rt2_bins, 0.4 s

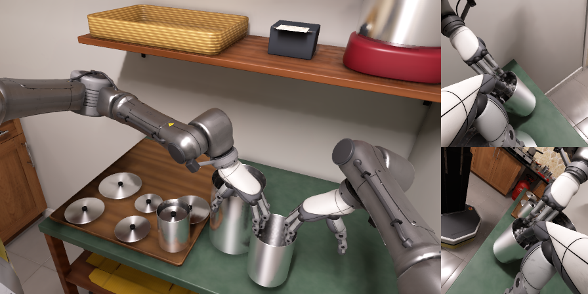R 651 -138 188, 6 -13 -99, -43 89 -14, 94, tips 10 -3 134, 25 109 134, 6 106 135, -11 108 131. L 566 34 188, -6 12 -99, -43 89 13, 95, tips 10 4 134, 24 -108 135, 7 -106 136, -11 -108 131. Base. Camera 153 -344 733, 58 62 -52, 75 -66 5

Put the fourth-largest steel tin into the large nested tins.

0 128 129 190 128 128 128 62 128 128 128 128 126 129 128 127 128 128 127 127 129 127 189 128 128 128 60 128 128 128 129 129 128 128 128 128 128 129 128 128 128 128
